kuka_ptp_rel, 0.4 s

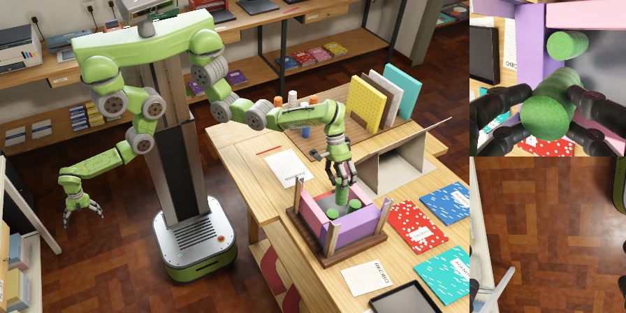R joints 80 -58 75 73 150 99 -21, 128 -473 806, 2 -14 -99, 0 99 -14, 126, tips 18 -74 147, 18 74 147, -18 74 147, -18 -74 147. L joints 29 25 63 33 54 -119 15, 652 454 1114, 47 0 -88, -88 0 -47, 28, tips 18 23 146, 18 -21 146, -18 -21 146, -18 23 146. Torso joints 744. Base. Camera 1273 -166 2070, -67 25 -70, 40 92 -6

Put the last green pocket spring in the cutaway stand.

R: PTP_REL {A1 -0.07, A2 0.00, A3 0.00, A4 0.00, A5 -0.03, A6 0.00, A7 0.07}
L: PTP_REL {A1 -0.74, A2 -2.76, A3 -3.21, A4 2.04, A5 -4.45, A6 4.61, A7 -3.12}
L: GRIP(12.5)
